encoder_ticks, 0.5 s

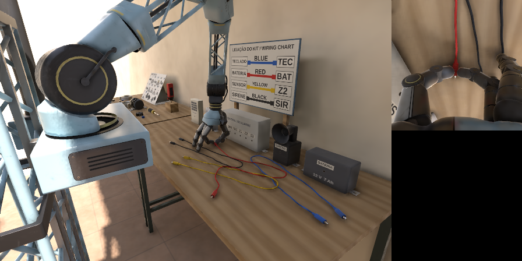R joints -12 54 25 105 -35 31 -114, 594 336 15, -6 1 -100, -99 11 6, 4, tips 0 -17 160, 30 96 176, 0 11 160, -30 96 175. Torso joints 629. Camera 78 -540 451, 41 85 -34, 89 -45 -5
1907,2661,2327,3242,1647,2406,750,4,0,-17,160,30,96,176,0,11,160,-30,96,175,629

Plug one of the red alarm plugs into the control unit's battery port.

1901,2666,2322,3240,1641,2406,750,8,0,-19,159,30,97,175,0,12,160,-30,96,175,629
